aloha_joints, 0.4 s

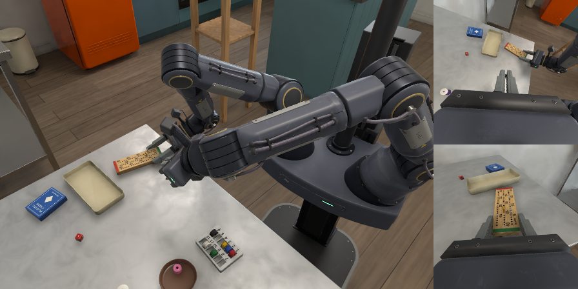R joints 22 54 -51 133 150 89 18, 354 -493 18, 83 -39 -41, -42 -91 0, 55. L joints -43 54 -14 61 43 59 111, 498 -246 261, -7 -74 -67, -99 -3 14, 3. Torso joints 539. Camera 819 145 799, -57 -44 -69, -62 78 0
[-0.745, 0.940, -0.241, 1.065, 0.748, 1.033, 1.943, 0.03, 0.379, 0.936, -0.888, 2.324, 2.625, 1.552, 0.321, 0.50, 0.539]

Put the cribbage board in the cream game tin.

[-0.759, 0.960, -0.240, 1.061, 0.753, 1.007, 1.955, 0.00, 0.163, 0.705, -1.064, 2.414, 2.404, 1.390, 0.335, 0.41, 0.540]
